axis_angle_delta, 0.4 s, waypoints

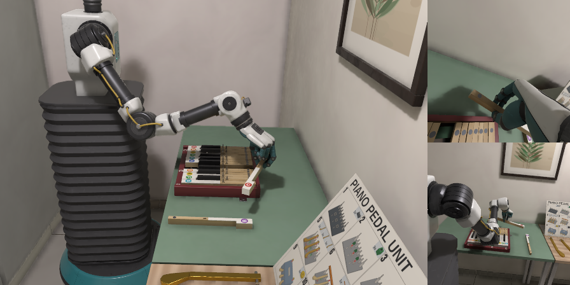R 583 -436 108, 5 -1 -100, 87 -50 5, 8, tips 15 34 124, 24 57 125, 6 58 125, -10 42 56, -22 42 51. Base. Camera 334 -1485 665, 8 91 -42, 100 -8 2

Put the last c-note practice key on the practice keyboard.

position: -5.0 5.2 -0.1; rotation: 0.01 -0.02 -1.00 40.1; gripper: 0.0; thumb: 0.2 1.3 -0.4; index: -0.1 -0.6 -0.3; middle: -0.1 -0.6 -0.3; ring: 0.0 0.0 0.0; little: 0.1 -0.1 0.1
base: 0.0 0.0 0.0
